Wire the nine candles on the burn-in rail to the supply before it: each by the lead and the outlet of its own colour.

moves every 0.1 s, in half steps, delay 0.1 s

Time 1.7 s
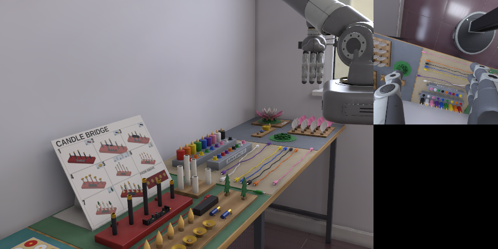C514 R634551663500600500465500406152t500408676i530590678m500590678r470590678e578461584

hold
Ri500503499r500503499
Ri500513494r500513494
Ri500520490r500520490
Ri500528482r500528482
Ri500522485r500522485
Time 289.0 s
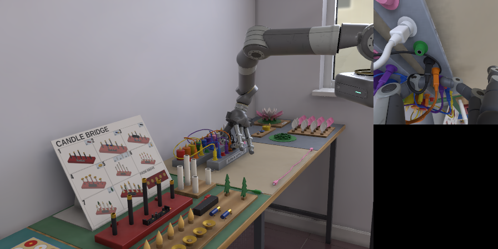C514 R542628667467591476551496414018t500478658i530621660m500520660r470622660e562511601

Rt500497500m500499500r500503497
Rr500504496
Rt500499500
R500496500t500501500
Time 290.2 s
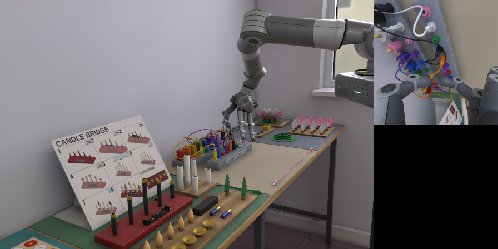C514 R544606669459591505549527417020t500477658i530623659m500520660r470620661e557498583

R510418504553508511500r500503497e490496381
R511400504533506508500r500503497e502474417
R527392507514502502500r500503497
R547396510501500496500r500503497
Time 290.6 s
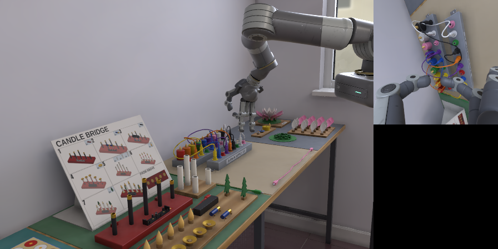C514 R546586670453581536542556429020t500477658i530623659m500520660r470618663e554494558

R579434515492494488500
R608482518485490481500e508478572
R620514522482490477500e505502588
R622528521482488475500e507516592
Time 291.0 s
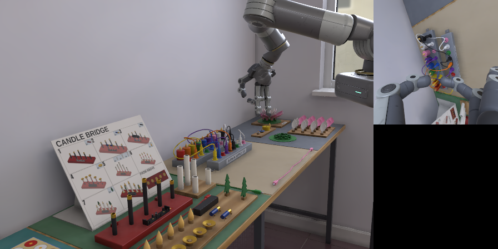C514 R566575673460587529551547428020t500477658i530623659m500520660r470616665e557483564

R621534518484488475500r500506495e507526588
R619538518486488475500e510538587
R617540518486488475500e511544581
R615540517488488476500r500505496e513554577
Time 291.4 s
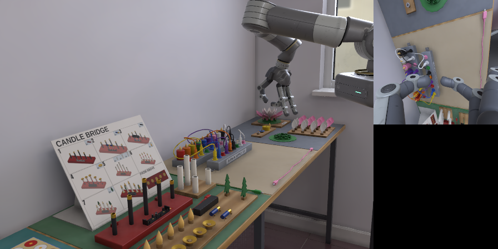C514 R593583677475596515565528429020t500477658i530623659m500520660r470618663e559488584

R613544517490486474500r500505496
R611552517490486474500r500505496
R603562517490486478500r500504496
R595574516491486484500
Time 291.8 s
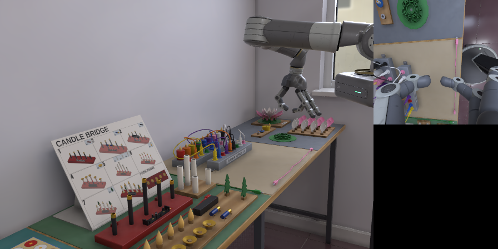C514 R618593681492600505576509435020t500477658i530623659m500520660r470622659e562501600

R589584515492484486500
R581590514494484489500e532592548
R565596511497490491500
R547598508499496496500
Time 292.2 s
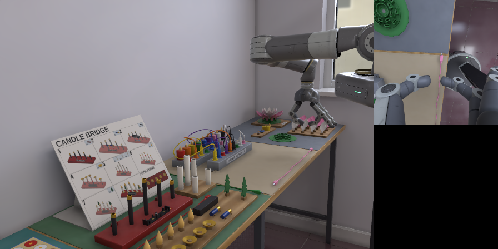C514 R637613684501600498583498445020t500477658i530623659m500520660r470624657e570518614

R530592505
R516584503
R506562501
R502536500
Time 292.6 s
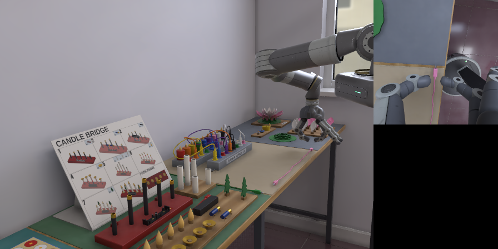C514 R643633685502600497584496446020t500477658i530623659m500520660r470624657e576531619

R500516500
hold
hold
hold
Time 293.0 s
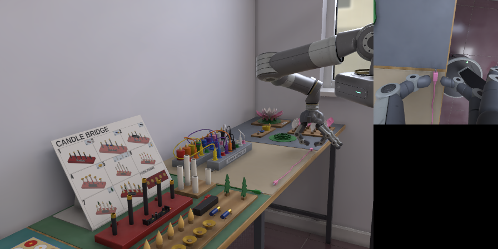C514 R643636685502600498584497445020t500477658i530623659m500520660r470624657e577534619

hold
R497516491500502498500t500505500i500502498m500495500e496516489
R492530485500504498500e495526483
R494528489t500505500m500495500e498518489
R498518498t500504500m500495500
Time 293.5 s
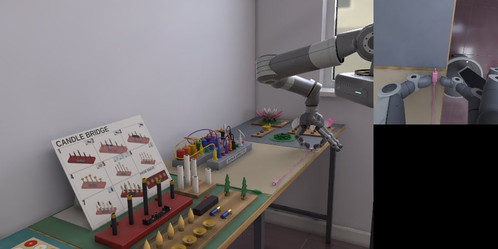C514 R643639683503600497583496444014t500480658i530622659m500517660r470624657e576537617

R502512500t500503500m500495500
Rt500499500m500499500
R500504498t500500499i500502498m500497498r500499501
Rt500502498i500499501m500494496r500494505
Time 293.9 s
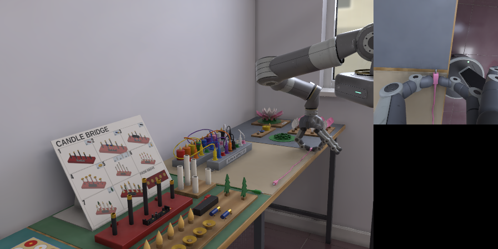C514 R642641683503600498583496444009t500483658i530622660m500514661r470624657e576538617

R500498498t500503498i500494505m500493496r500493506
R500490498i500492507r500492506
R500474500500502498500t500504499i500491507m500493497r500492506
R498456500501504496500i500492506r500492506
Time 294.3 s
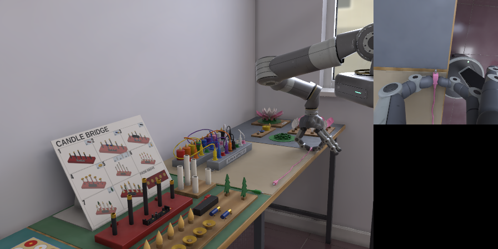C514 R642641683503600498583496444008t500482657i530617663m500513659r470618662e576538617

R487440504501504494500r500492505
R472434509501506492500i500497502r500492505
R438452518501508492500r500492505e470476464
R410476525502508490500m500492496r500492505e471488458
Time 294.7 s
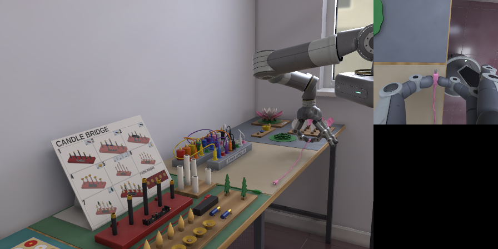C514 R639629683507600499580493441007t500483657i530609669m500513660r470608669e572531614

R396494529500506490500i500499500r500492505e476496461
R393498531500506490500i500499501r500492504e483498471
R395502531501506492500i500497501r500494503e488498478
R393500531501506492500i500496502e492498486
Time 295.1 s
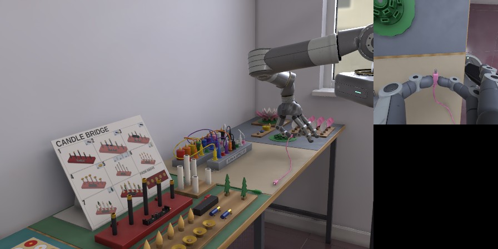C514 R618626690515599498576487436007t500483657i530607670m500513660r470599674e566529605

R396500529501506492500e497500495
R396500529501506492500i500495503r500498501e501502504
R395500531501506492500i500495503e508502514
R400502530501506494500e514504525
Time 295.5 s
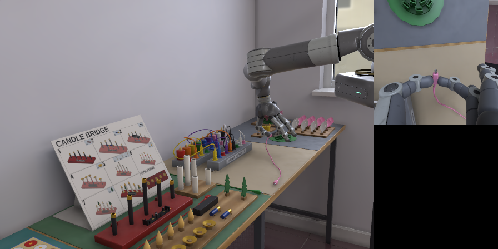C514 R595626696522598498572483433007t500483657i530603673m500513660r470596676e565529604

R415508522501506494500
R435514515501504496500
R460522507
R484524501
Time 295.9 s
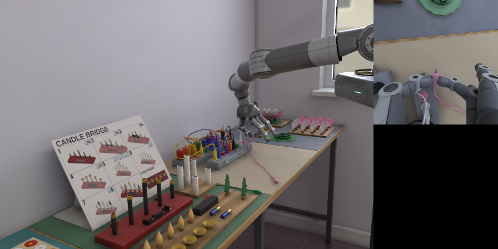C514 R576627702527596497568479430007t500483657i530599675m500513660r470595676e569531610

R496516499
hold
hold
hold
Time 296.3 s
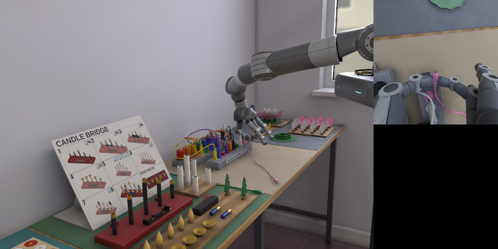C514 R573631702527596497568479430007t500483657i530599675m500513660r470595676e570533611

hold
R498508500505500493500
R500518500512498488500
R500524498515496484500
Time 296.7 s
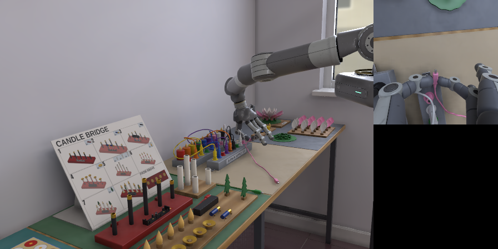C514 R573632702530596500568479429007t500483657i530599675m500513660r470595676e570534610

R500524498517496483500
R500522500515496484500
R500516500510496490500
R498508500505498495500
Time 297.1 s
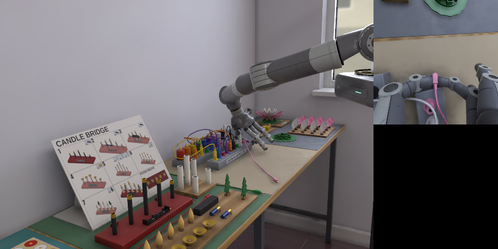C514 R574637702540591511567479429007t500482658i530599675m500513660r470595676e569541604

R500502500
hold
hold
hold
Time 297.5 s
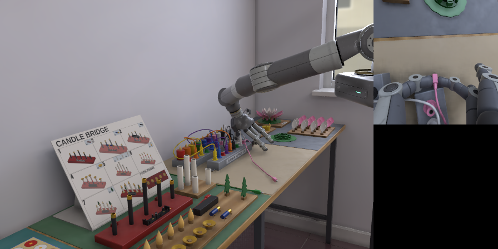C514 R574637702541590513567479429007t500482658i530599675m500513660r470595676e569543603

hold
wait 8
R500498500t500509495i500503498m500486492r500505498
R502486500500504500500t500516491m500476484r500506497
R506468503500510502500t500519488i500502499m500471479r500503498
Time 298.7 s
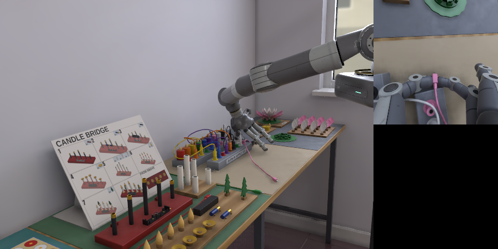C514 R574637702541590512567479429006t500483657i530600674m500512659r470597676e569543603

R505450505497532508500t500519488i500498501m500471479r500499500
R502438502493554515500t500519488m500470479r500497501
R501430504495566519500r500497501
R502428502495568519500i500498501r500497501
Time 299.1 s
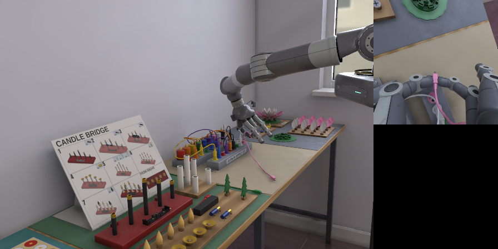C514 R574625702536593499545482413005t500484657i530600675m500512659r470597675e570534609

R500428500496568522500
R500428502500570522500
R498430502503570521500e506432511
R494434499505568519500e500438502
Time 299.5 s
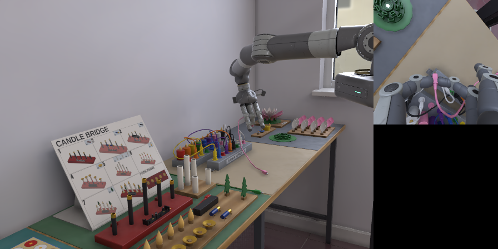C514 R574610703515598485497485401005t500484657i530598675m500512659r470595676e573517618

R486442498507566519500
R476452498509566518500
R468464499511566516500
R458472497514566515500
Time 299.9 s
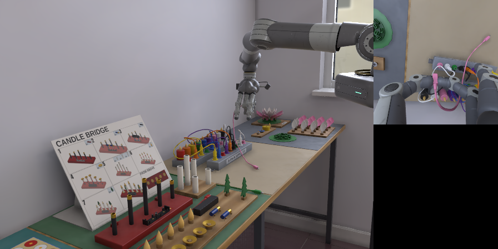C514 R569598702494599490450488414005t500484657i530598675m500512659r470595676e571503616

R448480495516564513500
R440488494519564509500e461494431
R434494495519566507500e458510422
R430500494519566505500
